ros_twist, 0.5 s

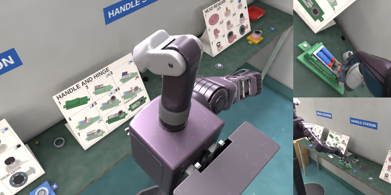R 366 -425 49, -3 -23 -97, 100 -8 -1, 0, tips 15 32 90, 16 46 92, 5 37 56, -8 35 50, -18 34 45. Base. Camera -137 239 1025, 47 -42 -78, -66 -75 0

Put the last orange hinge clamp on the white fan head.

twist: {linear: {x: 0.001, y: 0.000, z: -0.011}, angular: {x: -0.01, y: 0.01, z: 0.02}}
gripper: {position: 0.000}
thumb: {thumb_x: 0.000, thumb_y: 0.000, thumb_z: 0.000}
index: {index_x: 0.000, index_y: 0.000, index_z: 0.000}
middle: {middle_x: 0.000, middle_y: 0.000, middle_z: 0.000}
ring: {ring_x: 0.000, ring_y: 0.000, ring_z: 0.000}
little: {little_x: 0.000, little_y: 0.000, little_z: 0.000}
cmd_vel: {linear: {x: 0.000, y: 0.000}, angular: {z: 0.000}}
